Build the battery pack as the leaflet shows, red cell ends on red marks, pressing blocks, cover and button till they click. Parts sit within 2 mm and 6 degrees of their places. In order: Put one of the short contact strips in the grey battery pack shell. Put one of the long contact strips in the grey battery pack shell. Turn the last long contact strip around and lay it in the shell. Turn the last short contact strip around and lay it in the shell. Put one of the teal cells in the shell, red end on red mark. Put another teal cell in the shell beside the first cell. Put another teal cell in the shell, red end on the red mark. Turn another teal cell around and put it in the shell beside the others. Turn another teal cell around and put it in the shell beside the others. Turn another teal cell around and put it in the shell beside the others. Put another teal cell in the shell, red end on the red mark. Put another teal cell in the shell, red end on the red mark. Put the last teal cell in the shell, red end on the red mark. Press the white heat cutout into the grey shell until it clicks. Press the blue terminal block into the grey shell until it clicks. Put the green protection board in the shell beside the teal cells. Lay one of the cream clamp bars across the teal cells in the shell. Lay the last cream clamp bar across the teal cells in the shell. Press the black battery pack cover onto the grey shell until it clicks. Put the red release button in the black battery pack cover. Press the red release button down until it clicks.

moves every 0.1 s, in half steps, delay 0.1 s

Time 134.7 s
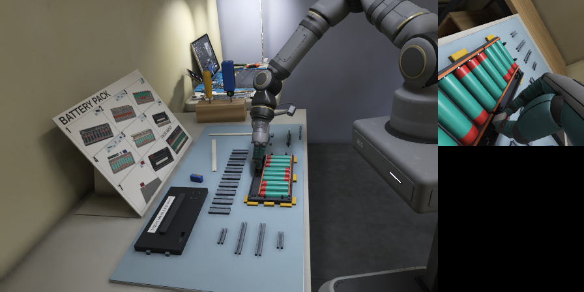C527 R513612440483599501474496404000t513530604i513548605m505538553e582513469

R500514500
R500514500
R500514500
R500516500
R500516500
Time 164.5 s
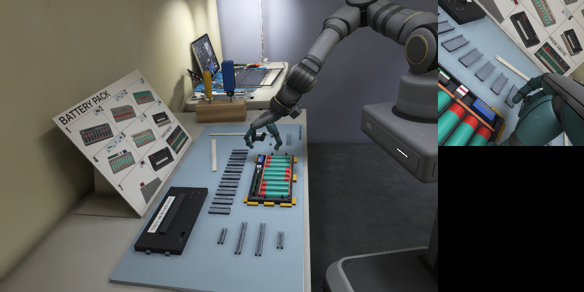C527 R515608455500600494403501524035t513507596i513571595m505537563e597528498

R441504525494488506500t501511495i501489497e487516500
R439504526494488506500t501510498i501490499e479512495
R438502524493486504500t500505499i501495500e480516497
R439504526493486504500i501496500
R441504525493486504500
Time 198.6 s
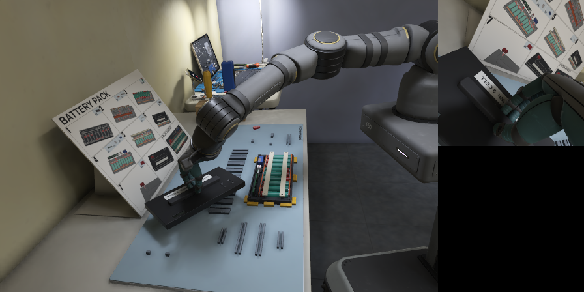C527 R475603406500600500447500585012t513526604i517551605m503551605e552544434

R562496533501588497500
R564498532501588497500
R562498533501588497500
R562496533501588497500
R562496533499588498500
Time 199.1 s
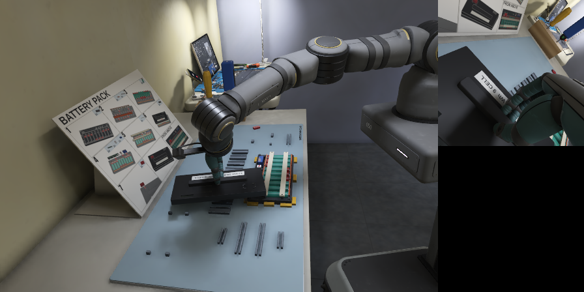C527 R488602413500600500509500600012t513526604i517551605m503551605e552545431

R564496532499588498500
R563498534499588498500t500508498
R562496533501586497500
R562496533501586497500e503454544
R562494533498588496500e505446552
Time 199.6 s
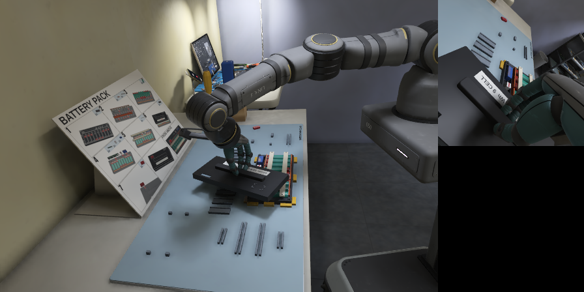C527 R501602419500600500567500574012t513526604i517551605m503551605e552543438

R563496534498590496500e512446566
R563496534498590496500
R563496534499588498500
R561498534497588499500
R560502532497586499500e537480605
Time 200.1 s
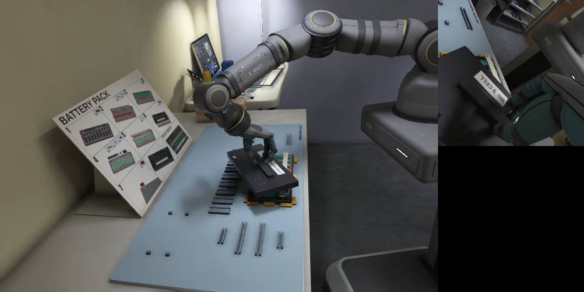C527 R515601426499600499598501517012t513526604i517550605m503551605e556533456

R546510523496574497500e534494586
R531514515498558496500
R513512507499534498500
R504506503499516498500
hold
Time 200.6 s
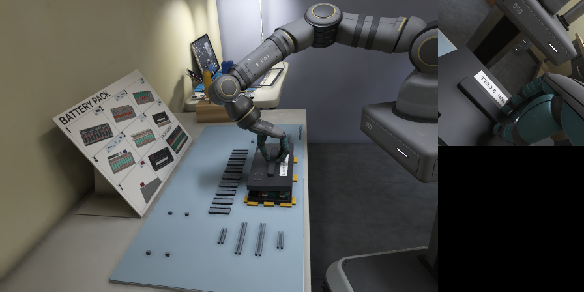C527 R521603430500600499598500479012t513526604i517550605m503551605e560532468

R500500500
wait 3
R501500502498500501500
R499504503496498502500
R500508504
R499512503
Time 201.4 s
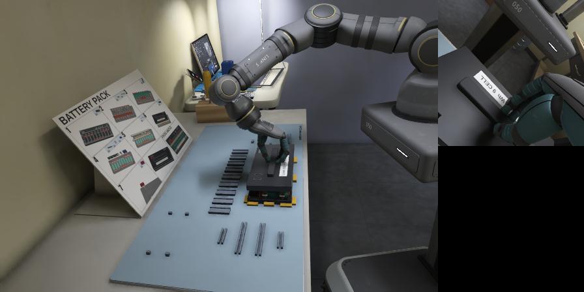C527 R521604430500600497598500479012t513526604i517550605m503551605e561533468

R501512502
R499510498i500495499
R500506496
R500506496503500501500
R500506496507500501500
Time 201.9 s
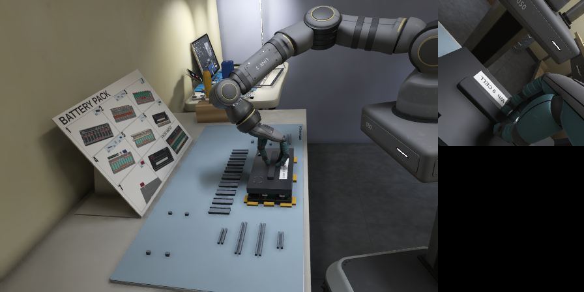C527 R521606430500600497598500479012t513526604i517551606m503551605e560534468

R499508498
R498510501
R499512503
R501512502
R500512500
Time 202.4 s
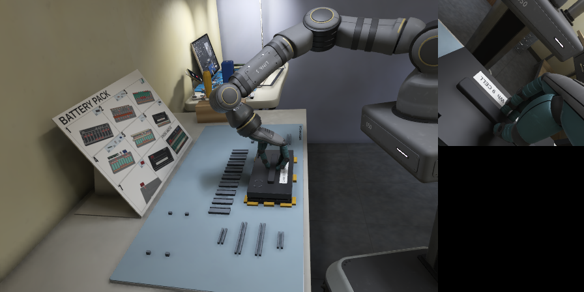C527 R521609430499600500598501479012t513526604i517551606m503551605e559534467

R500514500
R500518500
R500520500
hold
hold
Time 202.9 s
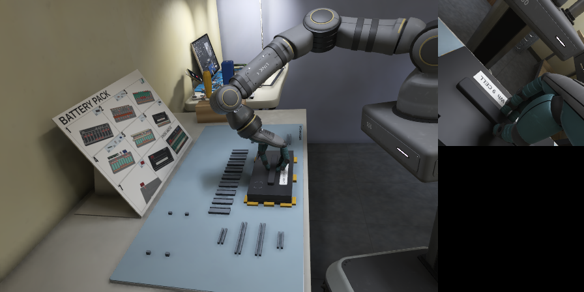C527 R521609429499600500598501479012t513525605i517549605m503550605e559535466

R498506501t501507498
R498498501t500503500i500499500m500499500
Rt500499500i500501500m500501500
Ri500501500m500501500
R500498500t500498500i500502500m500502500
Rt500497500i500502500m500503500
Rt500495500i500506500m500506500
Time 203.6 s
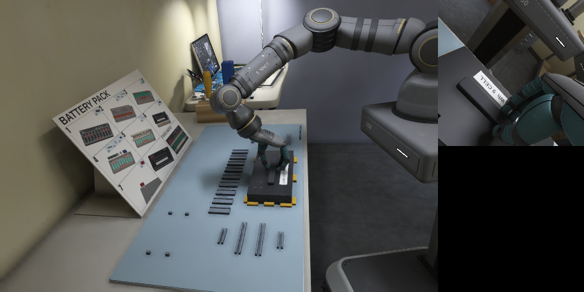C527 R521609429499600500598501479016t513523605i518552606m503552605e559534467

Rt500497500
Rt500499500
Rt500501500
R500494500
R500484500
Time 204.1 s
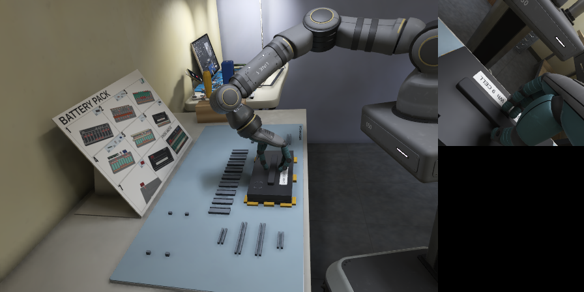C527 R521609429499600500598501479024t512521605i518557606m503557605e559534467

R501476502
R501472502
R501476502
hold
hold
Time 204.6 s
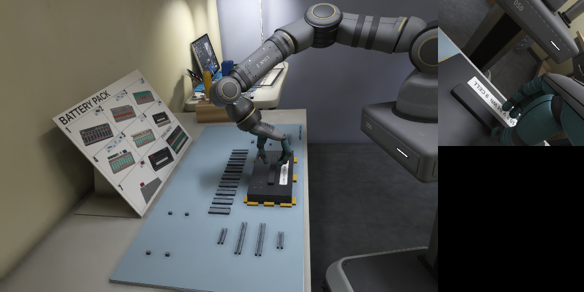C527 R521604429499600500598501479024t513521605i518557606m503557605e560532467

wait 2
Rt500499500i500502500
Rt500493501i499510501m501493495
Rt500482501i498521501m501484481
Rt500473499i496525499m502480466
Rt500475498i496522497m502487465
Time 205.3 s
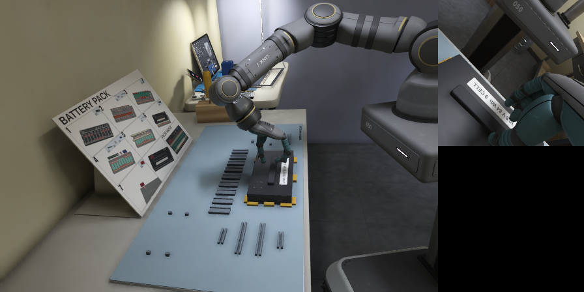C527 R521604430499600500598501479040t512506606i516576607m504541587e560532467

Rm501495479
Rm500499492
Rm500500495
hold
Rm500500497
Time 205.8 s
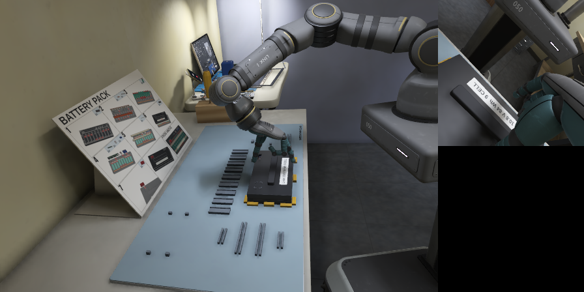C527 R521604430499600500598501479060t512490603i513589604m505537563e560532467

hold
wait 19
R498500522500494500500t500505501i500495501
R497500547500490500500t501509499i500489496
R497502583500484500500t501513495i500484490
R496504608500478500500t500513488i500486487
